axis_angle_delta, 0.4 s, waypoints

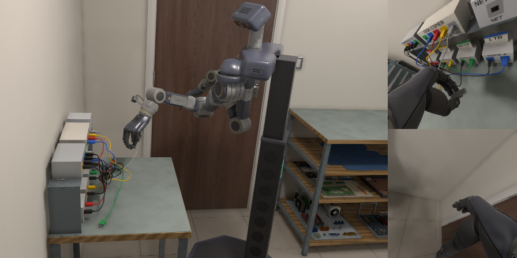R 390 -280 133, 0 0 -100, 100 0 0, 96, tips 15 -12 123, 21 106 124, 4 106 125, -13 107 122, -28 104 102. L 448 353 147, 1 0 -100, -37 -93 -1, 9, tips 16 -35 124, 24 -59 125, 7 -59 125, -10 -43 56, -22 -42 51. Base. Camera -224 1760 834, 26 -90 -36, -95 -30 8

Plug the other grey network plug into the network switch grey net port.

right position: 0.0 0.0 0.0; rotation: 0.18 -0.98 0.06 0.1
left position: 3.8 -1.4 3.7; rotation: 0.03 -0.03 1.00 25.6; gripper: 0.0; thumb: 0.3 -2.4 -1.0; index: -0.2 1.2 -0.5; middle: -0.1 1.2 -0.6; ring: 0.0 0.0 0.0; little: 0.0 0.0 0.0
base: 0.0 0.0 0.0
